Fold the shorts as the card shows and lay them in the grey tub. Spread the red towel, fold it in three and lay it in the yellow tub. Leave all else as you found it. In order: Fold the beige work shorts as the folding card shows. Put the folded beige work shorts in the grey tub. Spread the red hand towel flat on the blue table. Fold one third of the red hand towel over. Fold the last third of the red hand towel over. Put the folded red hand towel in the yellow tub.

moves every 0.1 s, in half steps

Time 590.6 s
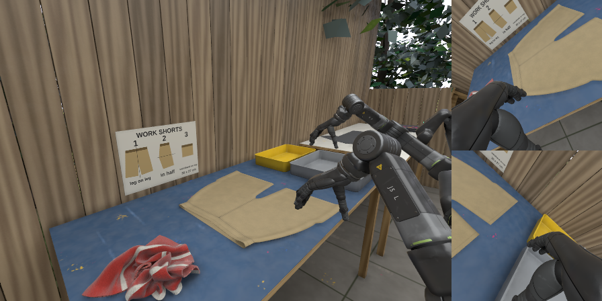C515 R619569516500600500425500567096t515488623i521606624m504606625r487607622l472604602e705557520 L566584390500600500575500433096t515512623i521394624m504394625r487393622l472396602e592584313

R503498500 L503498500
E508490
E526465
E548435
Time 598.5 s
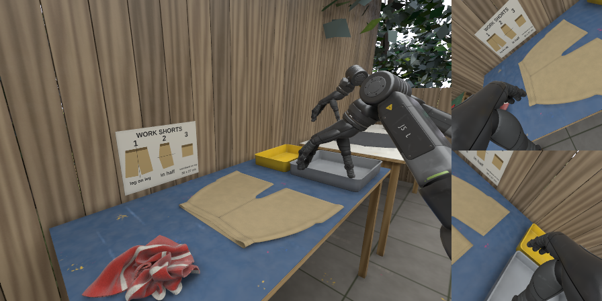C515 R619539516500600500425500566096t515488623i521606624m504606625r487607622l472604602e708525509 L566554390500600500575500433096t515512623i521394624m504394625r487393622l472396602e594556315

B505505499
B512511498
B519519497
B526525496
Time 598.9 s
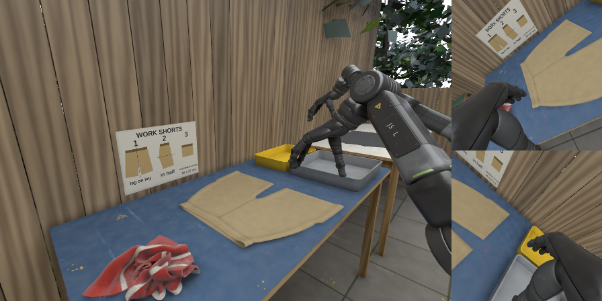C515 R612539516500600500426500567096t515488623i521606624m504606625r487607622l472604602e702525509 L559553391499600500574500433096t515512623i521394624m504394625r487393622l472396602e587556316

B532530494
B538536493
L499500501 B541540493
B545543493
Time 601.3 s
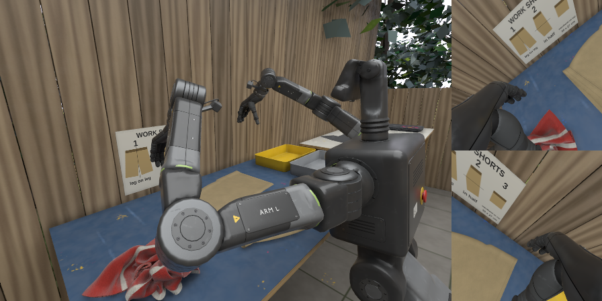C515 R527539524501600500431500573096t515488623i521606624m504606625r487607622l472604602e616525509 L464554404500600500568500427096t515512623i521394624m504394625r487393622l472396602e485556326

hold
R503498500 E500493
E500473
E500447
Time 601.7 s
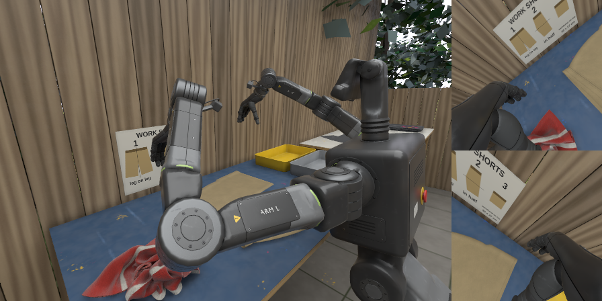C515 R527539524500600500431500573096t515488623i521606624m504606625r487607622l472604602e616525509 L464554404500600500568500427096t515512623i521394624m504394625r487393622l472396602e485556326

E500431
L503498500 E500436
hold
hold
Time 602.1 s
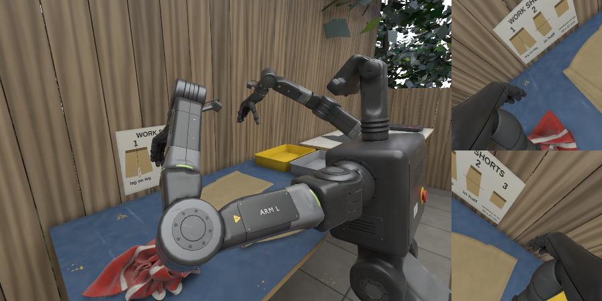C515 R527539524501600500431500573096t515488623i521606624m504606625r487607622l472604602e616525509 L464554404500600500568500427096t515512623i521394624m504394625r487393622l472396602e485556326

hold
hold
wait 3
B502500500
B509500500
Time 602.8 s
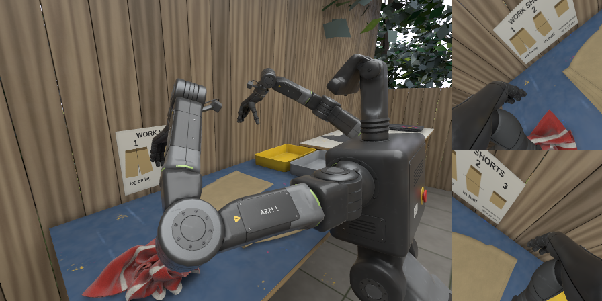C515 R527539524500600500431500573096t515488623i521606624m504606625r487607622l472604602e616525509 L464554404500600500568500427096t515512623i521394624m504394625r487393622l472396602e485556327

B517500500
B518500500
hold
hold
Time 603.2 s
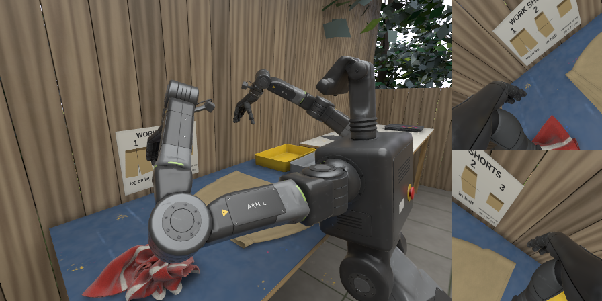C515 R522541530501600500431501573096t515488623i521606624m504606625r487607622l472604602e611525514 L459555410500600499568499427096t515512623i521394624m504394625r487393622l472396602e481556331

hold
hold
hold
hold
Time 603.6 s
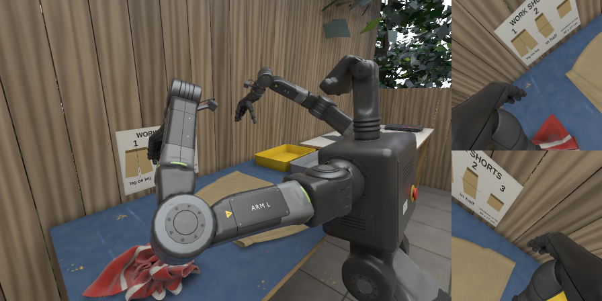C515 R524539528500600501431500573096t515488623i521606624m504606625r487607622l472604602e612525513 L461553407500600500568500427096t515512623i521394624m504394625r487393622l472396602e481556330

hold
hold
hold
hold
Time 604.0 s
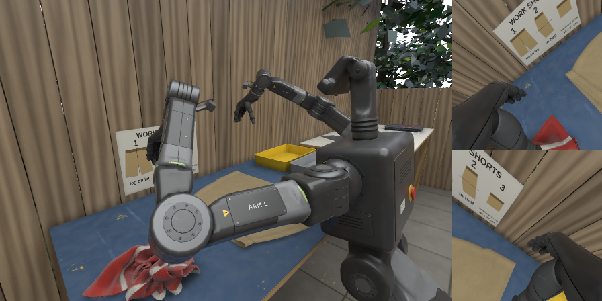C515 R523539528501600500431500573096t515488623i521606624m504606625r487607622l472604602e612525514 L460554408500600500568500427096t515512623i521394624m504394625r487393622l472396602e481556331

R503502503t500503501i500497501m500497500r500497500l500498501 L503498506t500497501i500503501m500503500r500503500l500502501
R499506507t500508501i500492501m500491500r500491500l500494503 L502502513t500492501i500508501m500509500r500509500l500506503
R497512511t500512501i500489501m500488500r500488500l500492504 L502504521t500488501i500511501m500512500r500512500l500508504
R498514514t500512500i500488500m500488500r500488500 L502504527t500488500i500512500m500512500r500512500
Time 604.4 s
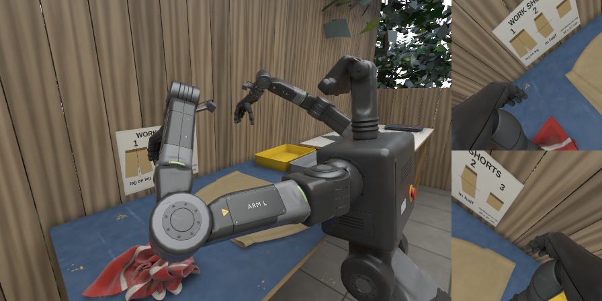C515 R523541529501600500431500573087t515496625i521597626m504598625r488598622l472599605e612526514 L460555410500600500568500427087t515504625i521403626m504402625r488402622l472401605e480556333

R496518518t500511500i500489500m500488500r500488500l501495502 L502508532t500489500i500511500m500512500r500512500l500505502
R496522521t500512500i500489500m500488500r500488500l501493503 L502510538t500488500i500511500m500512500r500512500l501507503
R494530524t500503500i500499500m500499500r500494500l500492503 L502514544t500497500i500501500m500501500r500506500l501508503
R492534528t500513500i500495500m500498500r500496500l500491502 L503518552t500487500i500505500m500502500r500505500l500509502
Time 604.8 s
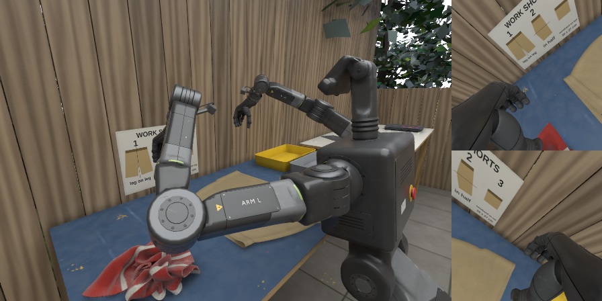C515 R521546534501600500431500573062t515509624i521585626m504585625r488584622l472591609e611529515 L460557418500600500568500427062t515491624i521415626m504415625r488415622l473409609e478557339

R491538530t500501500i500498500m500498500r500498500l500497501 L501522557t500499500i500502500m500502500r500502500l500504501
R491542530t500504500i500496500m500495500r500497500l500496500 L501524559t500496500i500504500m500505500r500503500l500504500
R491542530i500497500m500495500l500497500 L501526559i500503500m500505500r500502500l500503500
R491542530t501511499i500494500m500498500r500498500 L501528557t501487499i500506500m500502500
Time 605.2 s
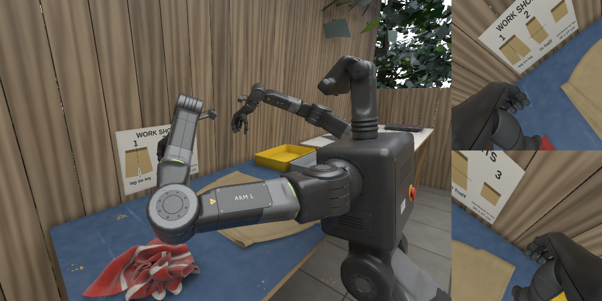C515 R518555541501600500431500573055t515513624i521582626m504583625r488582622l473584610e610534516 L459563431500600500568500427055t515487624i521418626m504418625r488418622l473416610e475559349

R491544530t502525496i500487499m500495499 L503530555t500499500i500502500m500502500l500500499
R492546528t500503500i500498500m500498500 L501530554l500500499
R492544526t499491501i500504500m500499500 L500530552
R491544524i500507500 L501532551
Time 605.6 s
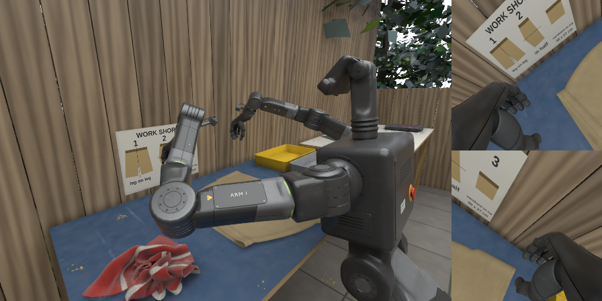C515 R516564546501600500431500573036t516526623i521575625m504579625r488581622l472583610e608539517 L459569441500600500568500427050t515485624i521420626m504419625r488419622l473417609e474562358

R492544523m500501500 L501536548
R494546524t500497500 L500536547t500501500l500500501
R494546524 L498536545
R493546521 L500536544
